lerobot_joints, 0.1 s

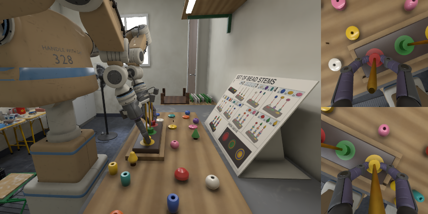R joints 101 10 -122 114 -54 -23 -104, 380 -96 62, 32 15 -94, 40 -92 -1, 21, tips 0 -19 145, 0 18 146. L joints 103 3 -124 111 -52 -20 -97, 382 77 62, 33 -12 -94, -36 -93 -1, 21, tips 0 20 146, 0 -18 146. Torso joints 510. Base. Camera 465 -577 300, -6 97 -25, 100 6 -2
{"right_j1.pos": 100.7, "right_j2.pos": 9.7, "right_j3.pos": -121.5, "right_j4.pos": 113.7, "right_j5.pos": -53.7, "right_j6.pos": -22.8, "right_j7.pos": -104.2, "right_grip.pos": 17, "right_thumb_x.pos": 0.0, "right_thumb_y.pos": -19.4, "right_thumb_z.pos": 145.5, "right_index_x.pos": 0.0, "right_index_y.pos": 18.1, "right_index_z.pos": 146.3, "left_j1.pos": 103.2, "left_j2.pos": 3.1, "left_j3.pos": -124.2, "left_j4.pos": 111.0, "left_j5.pos": -52.4, "left_j6.pos": -20.5, "left_j7.pos": -97.4, "left_grip.pos": 17, "left_thumb_x.pos": 0.0, "left_thumb_y.pos": 19.5, "left_thumb_z.pos": 145.7, "left_index_x.pos": 0.0, "left_index_y.pos": -17.9, "left_index_z.pos": 145.8, "t1.pos": 509.7, "forward.pos": 0.0, "left.pos": 0.0, "turn_left.pos": 0.0}

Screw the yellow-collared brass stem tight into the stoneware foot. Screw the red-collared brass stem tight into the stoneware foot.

{"right_j1.pos": 100.0, "right_j2.pos": -1.8, "right_j3.pos": -119.7, "right_j4.pos": 107.4, "right_j5.pos": -67.0, "right_j6.pos": -19.3, "right_j7.pos": -66.9, "right_grip.pos": 5, "right_thumb_x.pos": 0.0, "right_thumb_y.pos": 0.5, "right_thumb_z.pos": 137.5, "right_index_x.pos": 0.0, "right_index_y.pos": -11.4, "right_index_z.pos": 132.5, "left_j1.pos": 104.0, "left_j2.pos": 12.2, "left_j3.pos": -128.3, "left_j4.pos": 111.3, "left_j5.pos": -37.5, "left_j6.pos": -15.1, "left_j7.pos": -137.0, "left_grip.pos": 5, "left_thumb_x.pos": 0.0, "left_thumb_y.pos": -1.2, "left_thumb_z.pos": 136.9, "left_index_x.pos": 0.0, "left_index_y.pos": 9.0, "left_index_z.pos": 133.1, "t1.pos": 510.7, "forward.pos": 0.1, "left.pos": 0.1, "turn_left.pos": 0.0}
